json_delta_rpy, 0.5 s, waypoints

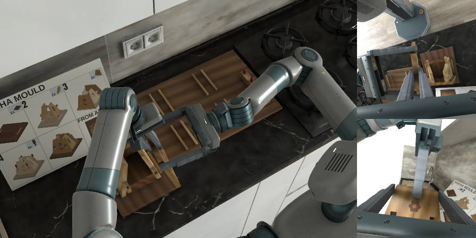R 450 284 305, 12 99 -5, 99 -12 0, 120. L 451 286 305, -5 -29 -95, 11 95 -30, 13. Base. Camera -123 567 1430, 46 -29 -84, -51 -86 1

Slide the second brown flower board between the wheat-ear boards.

{"right": {"position": {"x": 0.3, "y": -0.9, "z": 0.6}, "rotation": {"roll": -0.1, "pitch": 0.1, "yaw": 0.0}, "grip": 1.00}, "left": {"position": {"x": -0.2, "y": 0.5, "z": -0.2}, "rotation": {"roll": 0.1, "pitch": 0.0, "yaw": 0.0}, "grip": 0.00}, "base": {"forward": 0.1, "left": 0.1, "turn_left": 0.0}}
